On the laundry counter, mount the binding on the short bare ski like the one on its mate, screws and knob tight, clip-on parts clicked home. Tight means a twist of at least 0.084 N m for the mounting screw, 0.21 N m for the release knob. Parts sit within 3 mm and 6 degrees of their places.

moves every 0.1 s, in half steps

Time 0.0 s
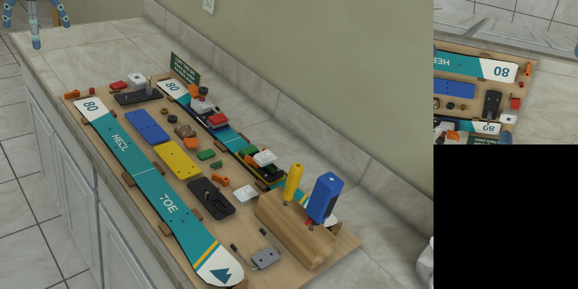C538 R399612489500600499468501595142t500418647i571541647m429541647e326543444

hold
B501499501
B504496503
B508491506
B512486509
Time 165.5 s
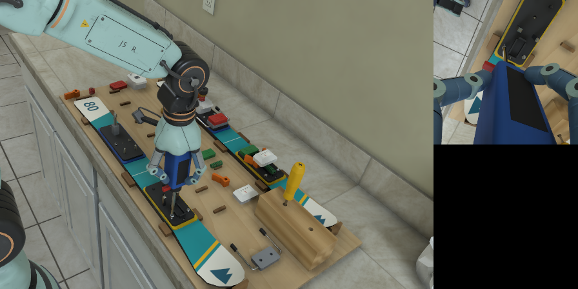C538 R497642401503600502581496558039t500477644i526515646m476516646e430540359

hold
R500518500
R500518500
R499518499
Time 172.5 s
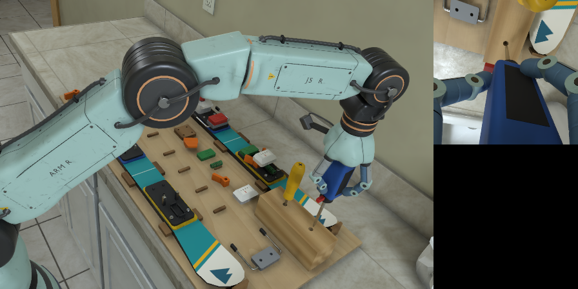C538 R576630392504600501591496541038t500478643i531507645m482520644e489571372

R499518501
R500522500
R499530499
R499538499
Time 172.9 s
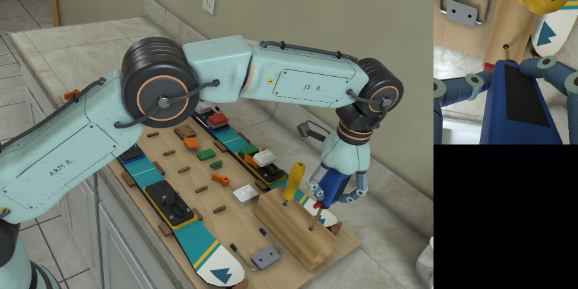C538 R576635392504600501591496540037t500478643i531506645m482521644e489570372

R499552501
R501570501t500534478i448483461m538466461
R504580504
R506550506
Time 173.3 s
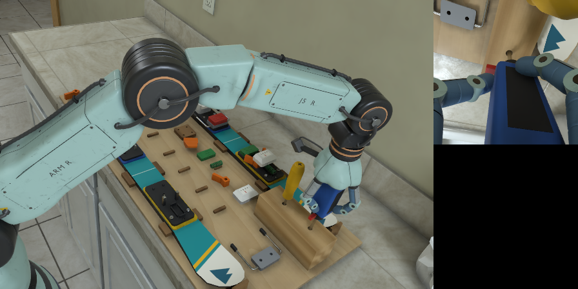C538 R575645392504600500591497540036t500481642i531501643m484523643e489571372

R499524501
R500518500
hold
hold
R501508499t500525485i457485472m533473472
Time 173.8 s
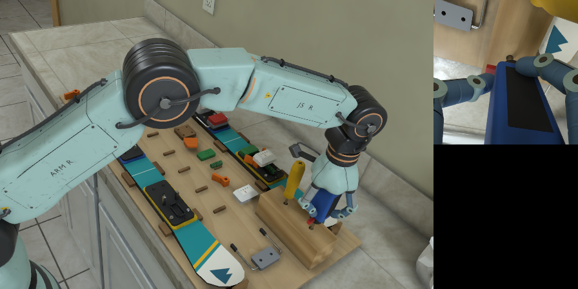C538 R575648392505600500591496540036t500481642i531502643m484524643e490571372

Rt500509496i484495495m512489494
Rt500499500i500500501m499500500
Rt500497500i502502500m497501500
Rt500496500i503503500m496502500
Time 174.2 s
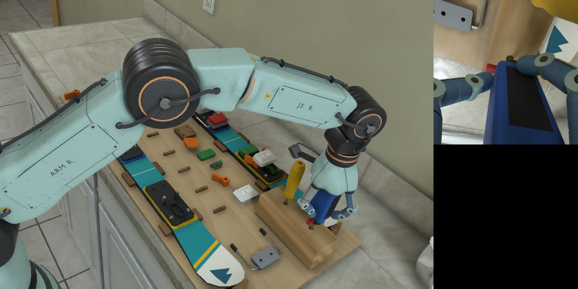C538 R575648392504600500591496541041t500478642i533502644m482525644e490572372

Rt500482503i510510501m486504502
Rt500477504i509517502m482502502
Rt500483503i510518502m485497502
R500502497t500494501i507514501m492495501
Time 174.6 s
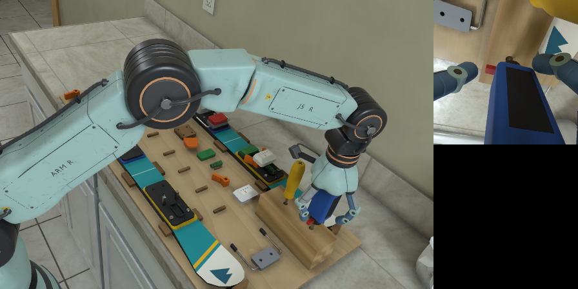C538 R575648392504600501591496541071t500458646i542517646m466526646e490572372

Rt500500501i503512501
R501498499i498510500
R501476499i496507500m500499500
R500448497i496503500
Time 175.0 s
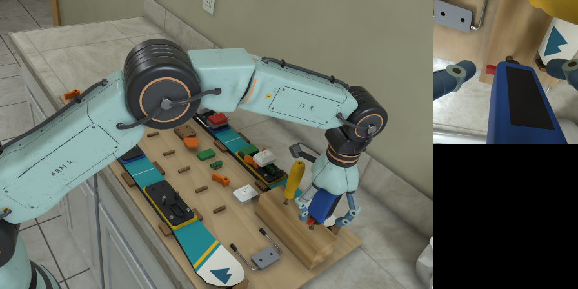C538 R575647392504600500591496541076t500458647i543530646m463522646e490571372

R500414497i496499500
R500398500i496492500m500499500
R496400499t500499500i497491500
R486422494500498503500i498493500
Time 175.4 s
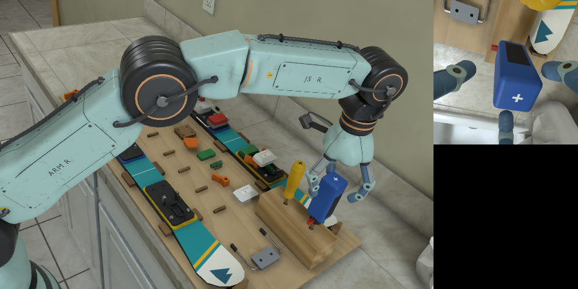C538 R575627392504600501591496540072t500458647i539525646m463522646e488570371

R465460484500496503500
R442504476499494501500t500506500i496497500m505497500
R429544471499492501500t500512500i490494500m510494500
R431572473499488501500i490494500
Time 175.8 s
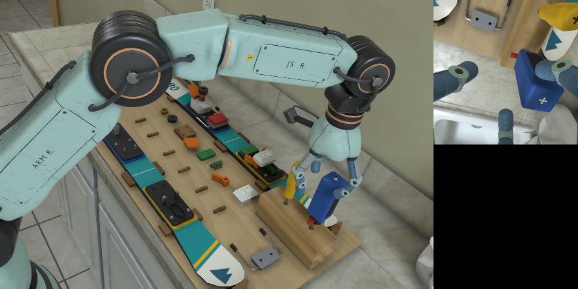C538 R564626387503600501590497544062t500462647i535520647m467519647e478560369

R444592477500486503500t500511497i486491496m514492496
R455602483500486503500t500502500i497498500m503499500
R466608486497486503500t500512496i487492495m514492495
R475610489497488503500t500498501i503502502m496502502
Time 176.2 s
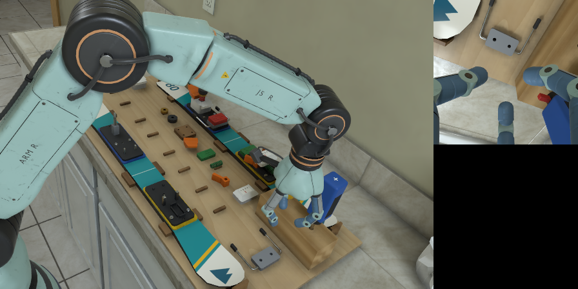C538 R553648383501600500584499554039t500472645i524514645m477514645e473556368

R482610493500490503500
R489604497501490501500
R496582499500494500500t500497501
R499556499m499501500
